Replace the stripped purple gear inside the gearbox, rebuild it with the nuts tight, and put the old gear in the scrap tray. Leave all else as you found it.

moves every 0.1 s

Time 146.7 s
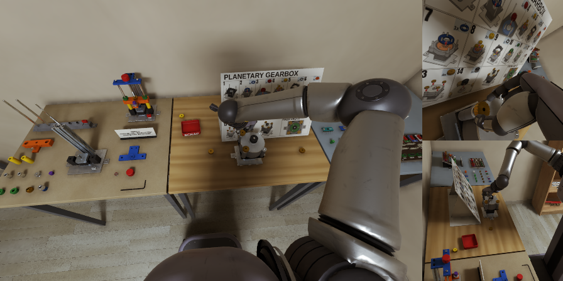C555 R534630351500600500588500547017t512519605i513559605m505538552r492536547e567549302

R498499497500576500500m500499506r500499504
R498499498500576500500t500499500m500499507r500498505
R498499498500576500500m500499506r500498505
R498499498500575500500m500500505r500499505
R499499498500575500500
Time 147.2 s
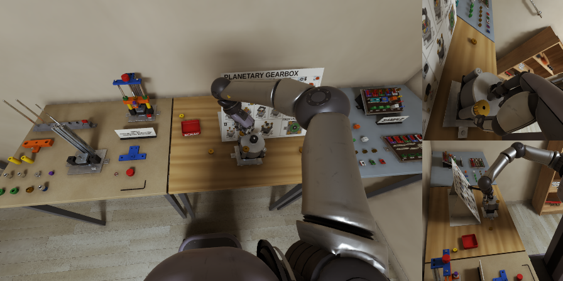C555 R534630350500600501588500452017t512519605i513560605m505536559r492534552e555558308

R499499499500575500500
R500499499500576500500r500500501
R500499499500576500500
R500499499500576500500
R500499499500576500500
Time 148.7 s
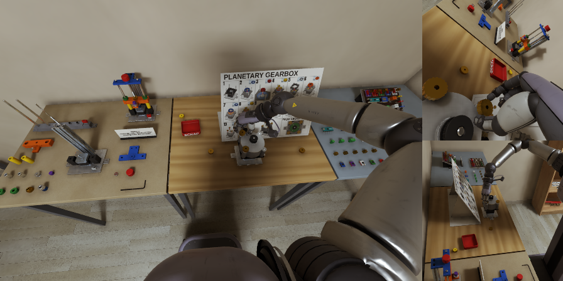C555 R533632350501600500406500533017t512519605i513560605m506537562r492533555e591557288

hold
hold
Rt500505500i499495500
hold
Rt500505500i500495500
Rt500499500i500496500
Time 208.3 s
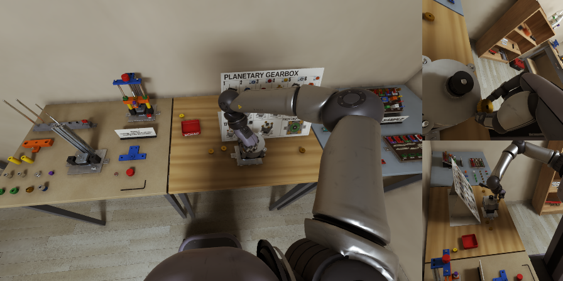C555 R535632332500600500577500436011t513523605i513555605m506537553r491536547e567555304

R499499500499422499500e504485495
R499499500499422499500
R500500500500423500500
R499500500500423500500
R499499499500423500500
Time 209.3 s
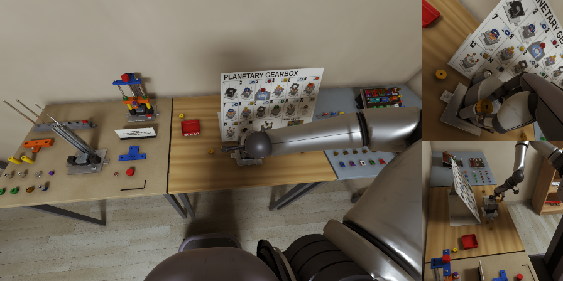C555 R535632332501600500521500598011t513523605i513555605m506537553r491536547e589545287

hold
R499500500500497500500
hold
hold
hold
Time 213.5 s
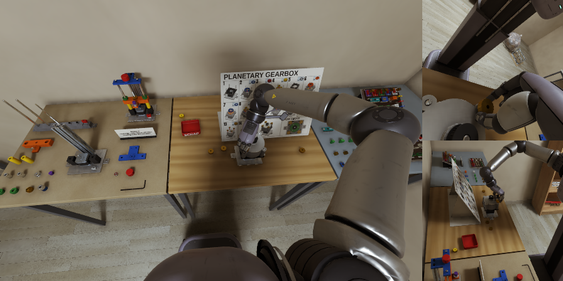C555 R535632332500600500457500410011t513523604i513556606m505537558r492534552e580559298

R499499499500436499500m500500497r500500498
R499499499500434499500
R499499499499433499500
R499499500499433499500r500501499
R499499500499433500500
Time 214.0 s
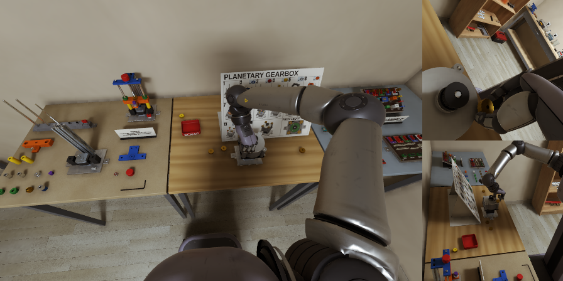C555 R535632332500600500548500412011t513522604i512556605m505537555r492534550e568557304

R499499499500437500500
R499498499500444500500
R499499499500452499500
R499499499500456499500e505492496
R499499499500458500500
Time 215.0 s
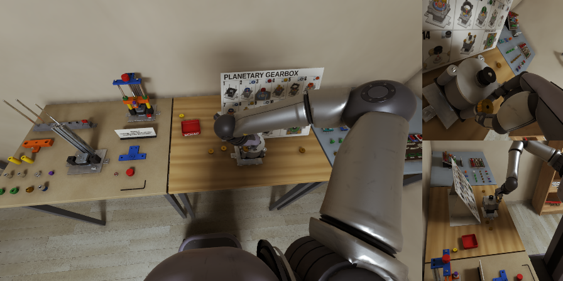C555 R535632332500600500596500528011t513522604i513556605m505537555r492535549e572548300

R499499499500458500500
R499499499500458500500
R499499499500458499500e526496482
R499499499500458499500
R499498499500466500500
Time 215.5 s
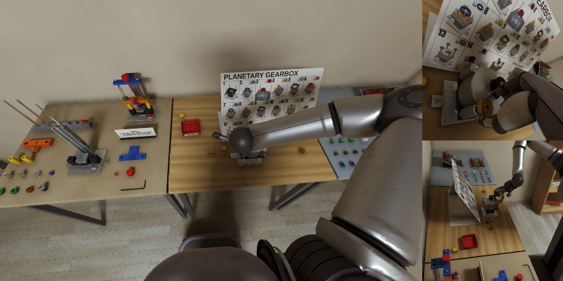C555 R535632332501600500558500582011t513522604i513555605m505537555r492535549e581546294

R499495499500479500500
R499491499500490500500
R499488499
R499488499
hold
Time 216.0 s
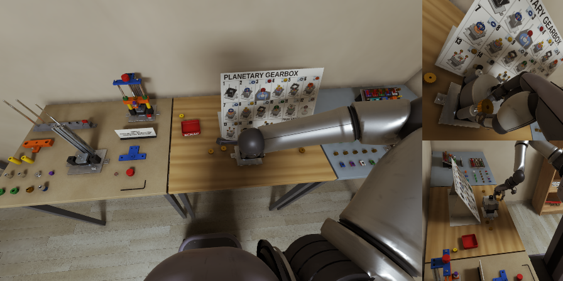C555 R535629332500600500541500591011t513522604i513556605m505537555r492535549e585544289

R499495500
hold
hold
hold
R493499504500504500500
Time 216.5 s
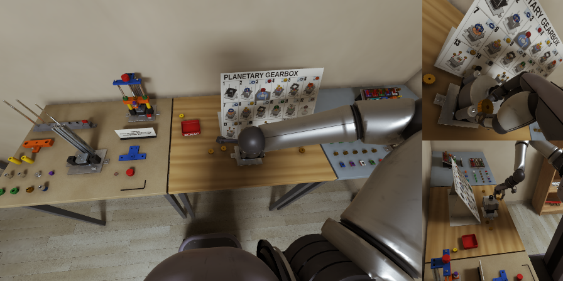C555 R535628332500600500541500591011t513522604i513556605m505537555r492535549e586543289

R485500510500508500500
R473511518500513500500
R462524525500517500500
R454535530500520500500
R450540532500521500500
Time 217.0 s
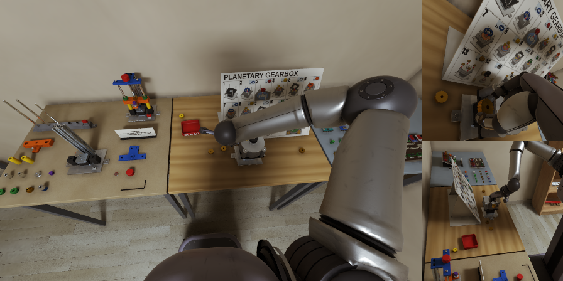C555 R525634340501600499557500582011t513522604i513556605m505537555r492535549e569547301

R450541531501521500500e435542531
R453539528501520500500
R458537525501518500500
R464534522501516500500
R472531517500512501500
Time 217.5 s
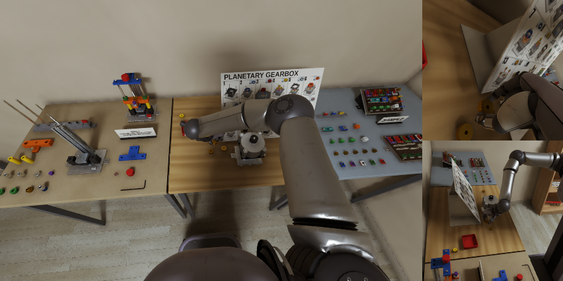C555 R505652352501600499579500561011t513522604i513556605m505537555r492535549e544564310

R480527512501508501500
R489523507
R495518503501502500500
R499511500
hold
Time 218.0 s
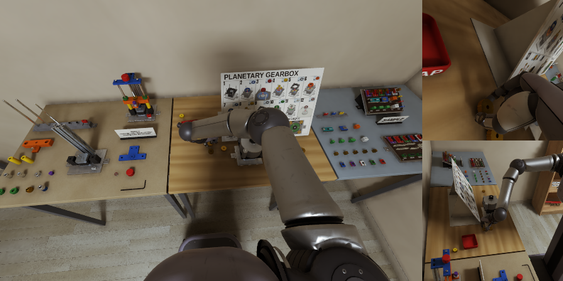C555 R501660355501600500582500557011t513522604i513556605m505537555r492535549e535573310

hold
hold
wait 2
Rt500504499i501496499
Rt501500500i500499500
Rt500498500i500502500
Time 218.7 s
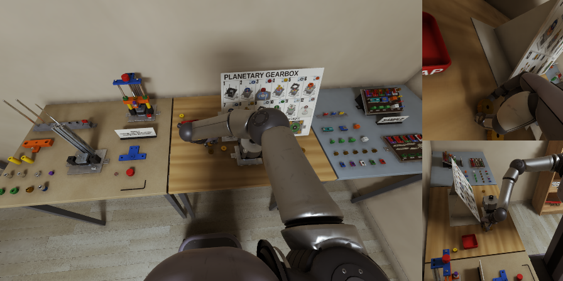C555 R501661355501600500582500557012t513521605i513556606m505537555r492535549e535574310

Rt500497500i500503500
Rt500496500i500504500
Rt500495500i500506500m500500502r500499502
Rt500497500i500504500m500500504r500499504
Rt500498500m500500505r500499504
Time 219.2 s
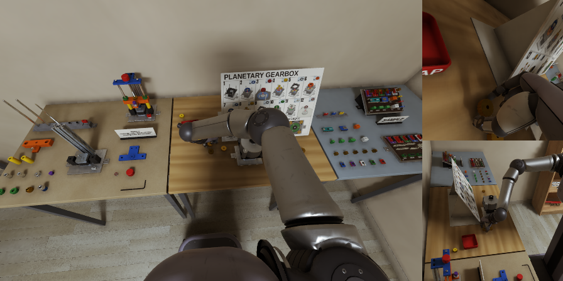C555 R501660355501600500582500557020t513517605i513562606m505537557r492534552e535574310

Rm500500505r500499504
Rm500500504
hold
R499499500
R499493500r500500501
R499482499
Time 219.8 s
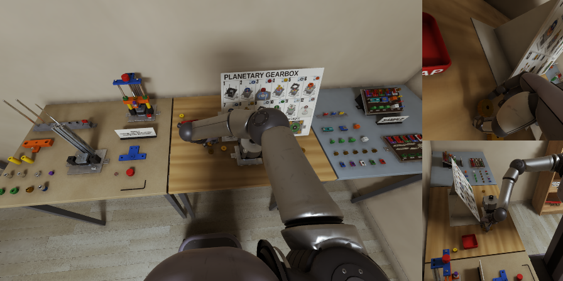C555 R501660355501600500582500557021t513516605i513563606m505537562r492533555e535573310

R500469499
R500459499
R500456499
R499459499
R499468499
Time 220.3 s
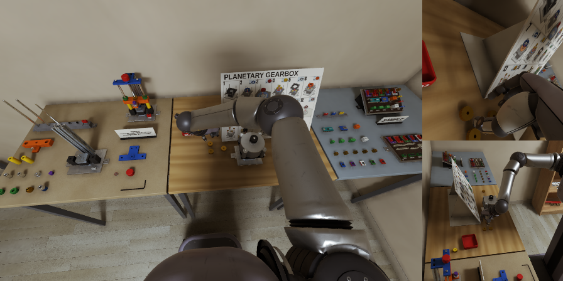C555 R501645355500600500582500557021t513516605i513563606m505537562r492533556e539563310

R499481499
hold
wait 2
R500499499
hold
Rt500494501i500508500m500501505r500500501
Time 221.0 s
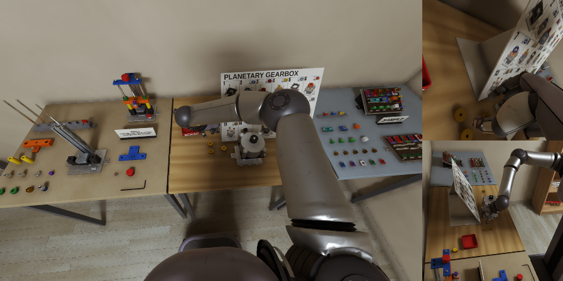C555 R501641355501600500582500557021t513516605i513563606m505537562r492533556e540560310

Rt500479500i501524497m499508519r499502513
Rt498464493i503534492m498538534r497522536
Rt500461487i505538485m498566526r496553540
Rt499471485i503526487m499567510r496575519
Rt501484489i502515490r500561499
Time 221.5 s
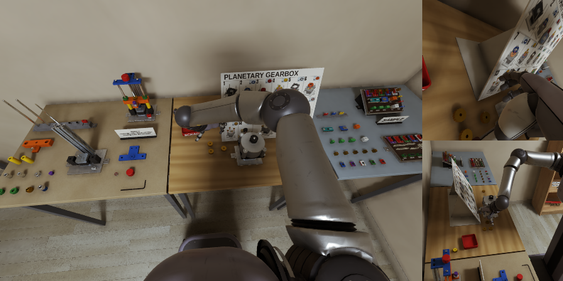C555 R501641355501600500582500557081t512473594i517606592m503601596r488591597e540560310

Rt501493493
Rr502511493
R500498499t500502502i501497503m500495504r501495504
R503492498500503500500t500510508i501489509m500487509r500488509
R508484497500506500500t500511509m500487509
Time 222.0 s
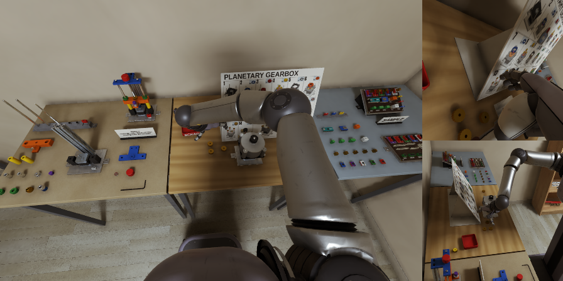C555 R501640355501600500583500556081t513471592i518606593m503606595r490605593e540560310

R519478493500509500500t500510507i500488508m500488508r500488508
R531476490500512500500t500506504i500488508m500488507r500488506
R541475487500514500500t500504502i500489507m500488505r500488504
R548475485500516500500t500505502i500489505m500488503r500488502
R550475483500516500500t500506503i500487503m500489501r500489501
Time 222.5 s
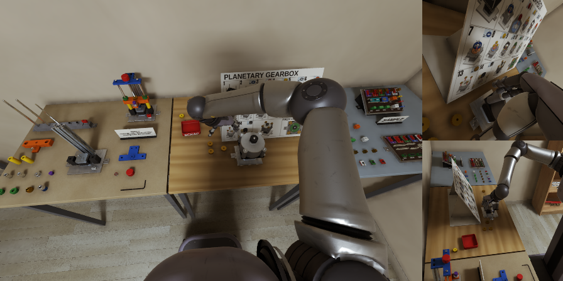C555 R516630351500600500592500539081t513484600i518586605m503585605r490585602e551553308

R549475483500516500500t500508504i500488501m500488500r500487500e543484486
R546477484500516499500t500508503i500493499m500489499r500487500e539488486
R543479486500515499500t500512502m500489499r500490500
R538482487500513499500t500510501i500494499m500495500
R534484488500511500500t500513501i500496500m500496501
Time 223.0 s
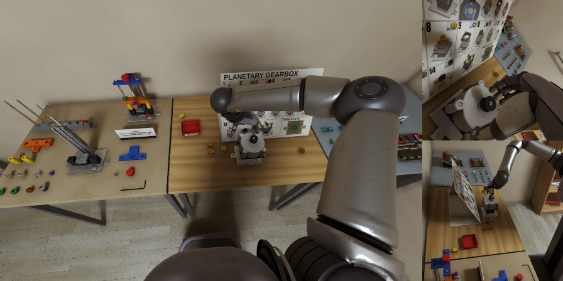C555 R535621345500600500598500519061t513498604i518573605m503571605r490570602e567548302

R529488490500509500500t500513500i500495500
R525492492500508500500t500503500i500499500m500499500
R516499494499507499500t500505500i500496500m500497499
R509505496t500499500i499500500m500499500
R503506498500503499500t500505500i500498500m500499500
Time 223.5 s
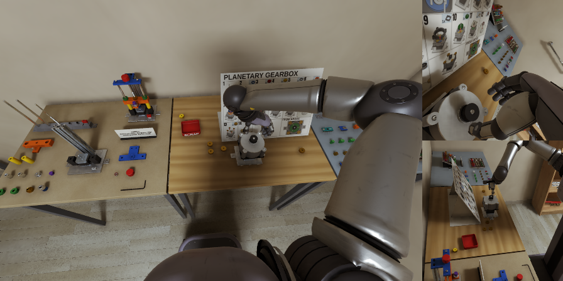C555 R543620342501600500600499509050t513507605i517569606m503568605r490570602e574546298

Rt500503500m500501500
R500501499500501500500i500498500m500500499
Ri500500499m500501500
R499499499i500501500
Ri500501500
R499503500
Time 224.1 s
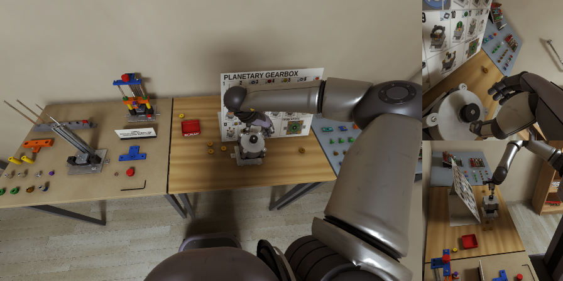C555 R544621342501600500600499508047t513509605i518569605m503569605r490570602e574547299

R499511499
R499518499
R498521499
R499520500
R499517499
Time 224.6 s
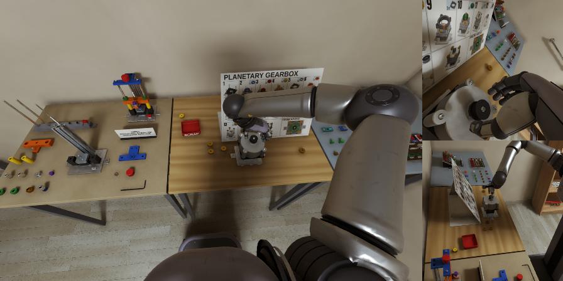C555 R544628342501600500600499508047t513509605i518569605m503569605r490570602e573550300

R499512499
hold
hold
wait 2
Rt500508500i500492500m500492500r500492500
Rt500512500i500488500m500488500r500488500
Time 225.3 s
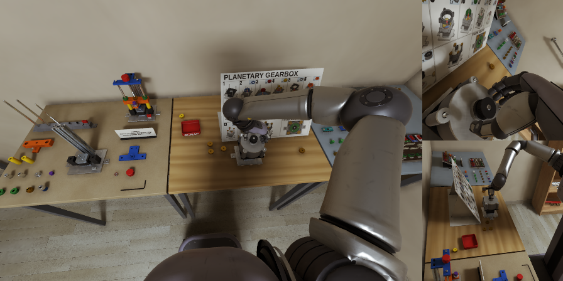C555 R544631342501600500600499508047t513509605i518569605m503569605r490570602e572551301

Rt500512500i500488500m500488500r500488500
Rt500511500i500489500m500489500r500489500
Rt500504500i500495500m500495500r500495500
Rt500500499i500499500m500499500r500494500
Rt500506498i500497499m500499499
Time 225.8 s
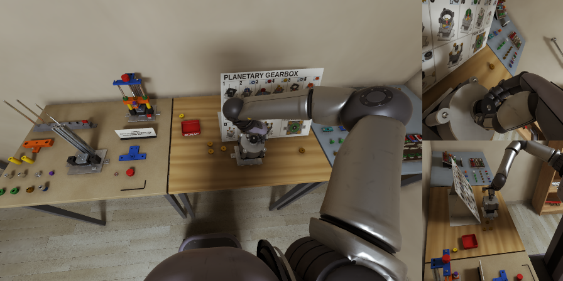C555 R544631342501600500600499508023t513521605i518556606m503556606r490554602e572551301

Rt501514496i500493498m500497498
Rt501517495i500491497m500496498
hold
R499496499t501515496i499490497m500494498r500498500
R499492499m501493498
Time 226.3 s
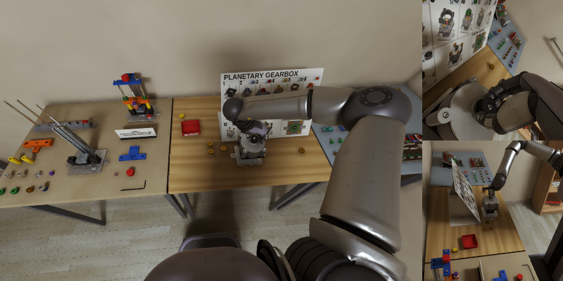C555 R544631342501600500600499508019t513524604i518555605m503556605r490551602e572551301

R499487499
R499484499
R499482499
R499482499
R499485499
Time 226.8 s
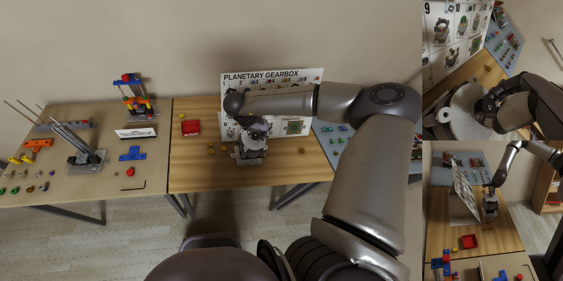C555 R544625342501600500600500508019t513523604i518555605m504556606r490549602e573548299

hold
hold
hold
hold
R513499502
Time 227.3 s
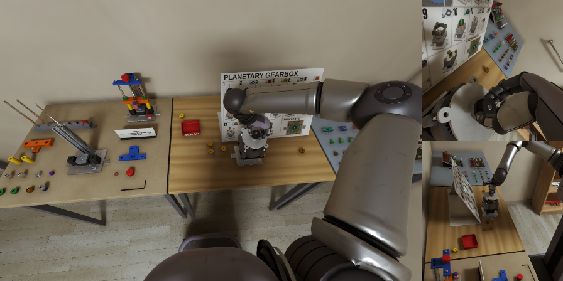C555 R544623342501600500600499508019t513523604i518555605m504556606r490549602e574547299

R528499506
R548499510499500499500e528504483
R563500512e532507480
R572503514498500498500e533509478
R573509514498500498500
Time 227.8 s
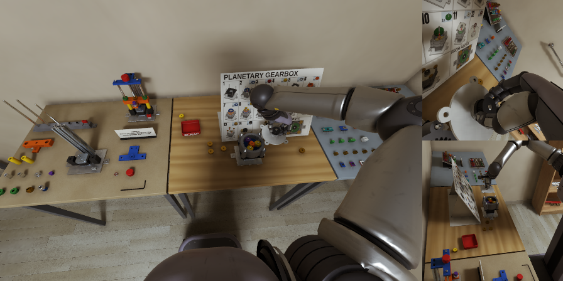C555 R563623346501600498600499508019t513523604i518555605m504556606r490549602e584549293

R561526511498500497500
R544545508498500497500
R525556504
R511558502498500498500
R503552500
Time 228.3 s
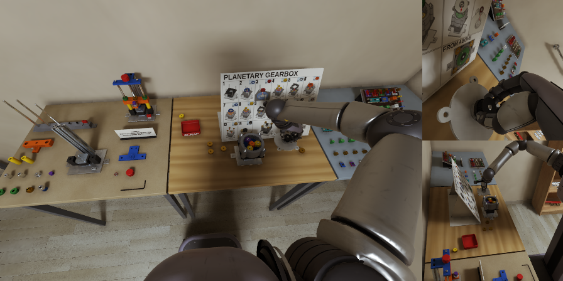C555 R581643350504600495600496508019t513523604i518555605m504556606r490549602e586558293

R500544499
R499534499500499499500
R499524499
R498514499
hold
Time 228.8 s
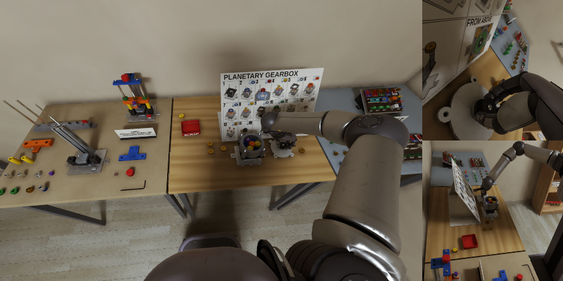C555 R581655350506600494600495508019t513523604i518555605m504556606r490549602e582565297

hold
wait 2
Rt501508499i500495499m500496499
Rt501500500i500499500m500499500
Rt500499500i500502500m500502500r500502500
Rt500498500i500503500m500503500r500503500
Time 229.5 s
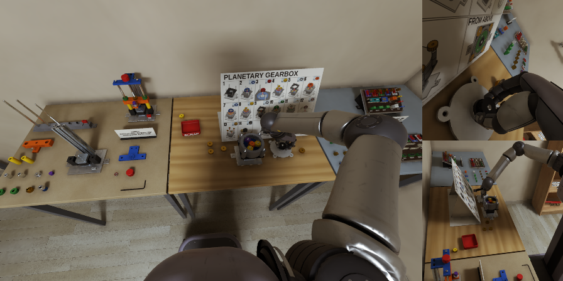C555 R581655350505600494600495508022t513521605i518556606m503556606r490549602e582565298

Rt500497500i500504500m500505500r500505500
Rt500492500i500508500m500508500r500510500
Rt500484500i500515500m500515500r500521500
Rt500478500i500521500m500521500r500527500
Rt500474498i500522499m500525499r500525500
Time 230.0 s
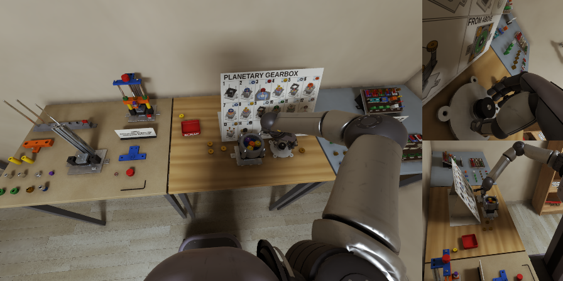C555 R581655350505600494600495508051t513508605i518572606m503572606r490570603e582565298

Rt500474494i500526493m500523496r500526495
Rt499479492i500521491m500521492r500519495
Rr500514495
Rt499493496i500507496r500509496
Rt501497498
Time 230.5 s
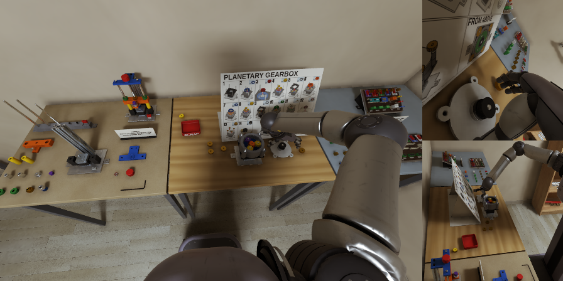C555 R581655350505600494600495508081t512479597i518600597m503600599r489598597e582565298

hold
hold
R500495499
R500488499
R499479499
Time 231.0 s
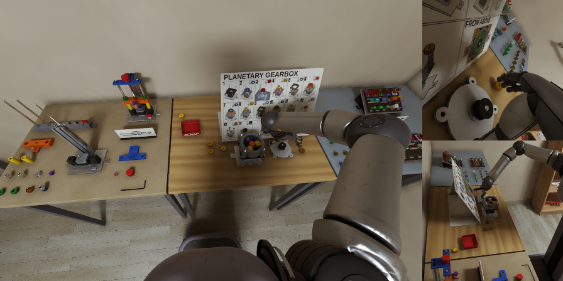C555 R581653350505600494600495508081t513478597i518601597m503601598r489601596e582564297

R499470499
R496463499501500501500
R493458498e512482487
R484457496502500502500
R474460494
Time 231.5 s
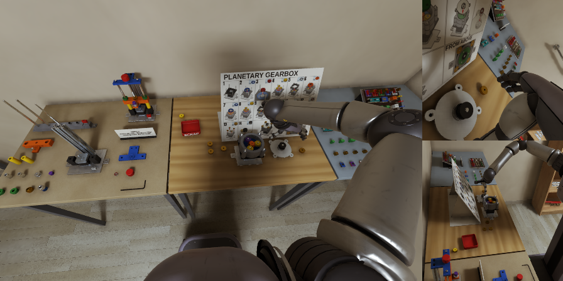C555 R579639350504600496600496508081t513478597i518601597m503601598r489601596e586557293

R465467492501500501500
R458475492501500501500
R456482491501500501500
R456486491502500501500
R459488491501500501500
